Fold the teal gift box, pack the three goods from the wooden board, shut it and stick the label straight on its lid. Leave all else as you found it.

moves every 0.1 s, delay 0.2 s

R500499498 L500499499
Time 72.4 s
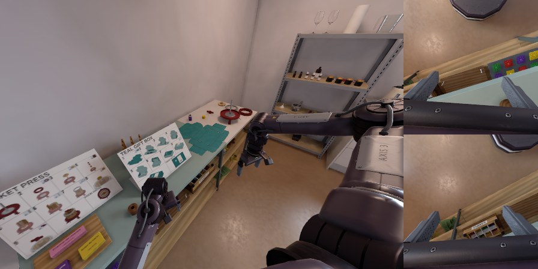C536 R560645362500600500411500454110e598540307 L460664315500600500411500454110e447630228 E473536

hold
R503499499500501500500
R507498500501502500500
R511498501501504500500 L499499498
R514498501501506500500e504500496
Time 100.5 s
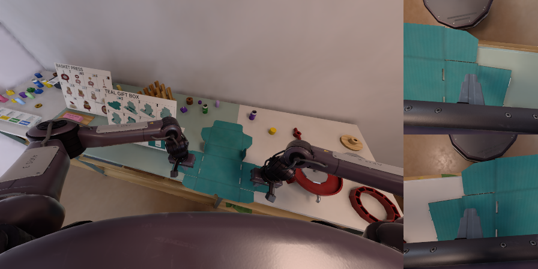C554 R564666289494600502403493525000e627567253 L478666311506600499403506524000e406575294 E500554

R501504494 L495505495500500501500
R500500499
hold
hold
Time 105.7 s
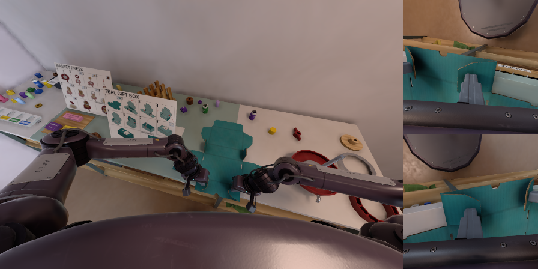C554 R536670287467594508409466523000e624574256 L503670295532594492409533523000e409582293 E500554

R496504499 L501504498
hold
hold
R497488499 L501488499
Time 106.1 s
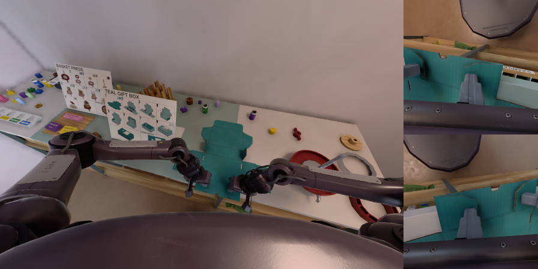C554 R534673288467594509409466523000e622577259 L505673295533594492409534523000e411585293 E500554

R496475500499500500530 L503475498500500500530e501488507
R498466506 L502467498502500501500
R501464513499500498500 L500466498505500501500
R509472528498500496500e495489519 L494474498511499503500
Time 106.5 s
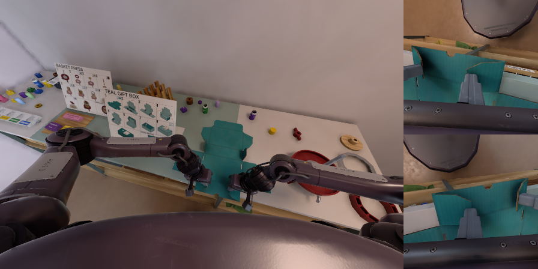C554 R533666288467594508409466523000e623575259 L506666294533594492409534523000e411582294 E500554

R517482543497500495500 L487485498517498505500
R522485551496500494500 L484490498519498505500
R523486550495499494500 L485491498520498505500
R522489547493499494500 L485494498519498505500
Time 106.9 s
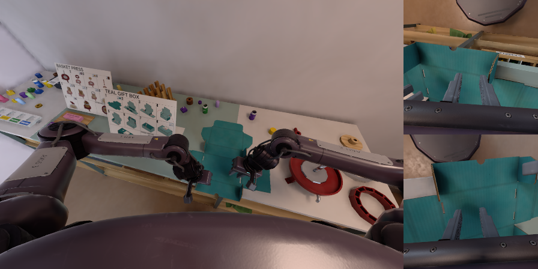C554 R540655306473596504407473524030e620570268 L502656294527595515406522527030e411577296 E500554

R520494542490499495500e477493536 L486497497518498504500
R519497538487499495500e472484541 L487501496517497503500
R519499536485498495500e465478544 L487505496516497503500e506537484
R518501533485498496500e458478543 L488506496516497503500e496555466
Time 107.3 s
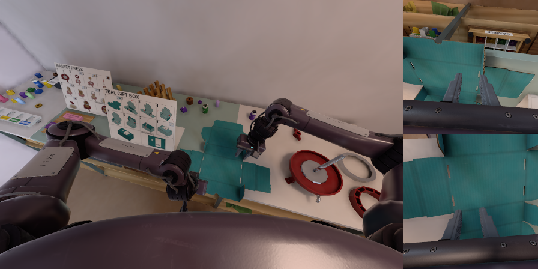C554 R548652324480598491405483526030e614569278 L496654293521590539405510528030e413578297 E500554

R517502530486499496500e450481541 L488506496515496502500e492548462
R516507521487499496500e444492536 L491503496510497502500e494527476
R514514511487498496500e437503531 L496501497504499501500e499508492
R510513506490498497500e444507522 Le501499502
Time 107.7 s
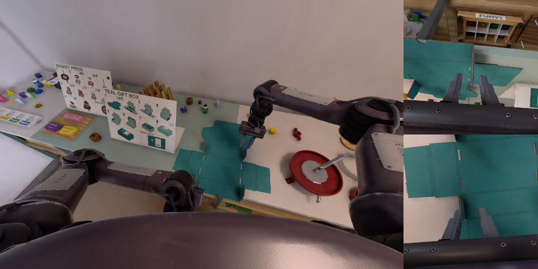C554 R556653338486594468404494526030e597559296 L492657291515580558403501525030e413596285 E500554

R505505505e469504510 L500499500
R502500500
hold
hold
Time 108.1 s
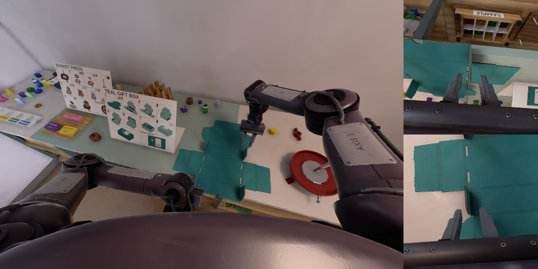C555 R560657340490590457403500524030e578560304 L491657291515579560403500524030e413599282 E500554

hold
hold
R499500497
hold
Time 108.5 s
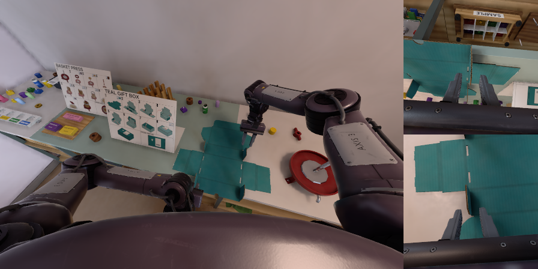C554 R560657341490590457403500524030e578560305 L491657291515579560403500524030e412599282 E500554

hold
hold
R500506496 L504506503
R500513493e497504500 L506513509
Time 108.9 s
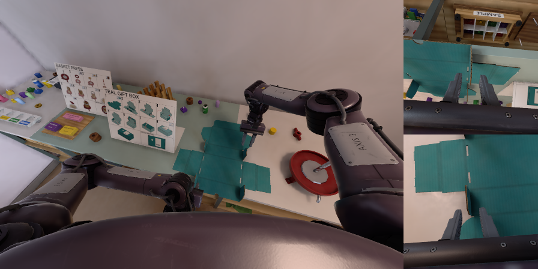C554 R560657340490590457403500524030e578560304 L491657291515579560403500524030e412599282 E500554

R500516492e498502500 L504514513
R499514492e498502500 L502513510e517462526
R498509492e498503500 L501509506e509478512
R498505494 L500504502e506486506
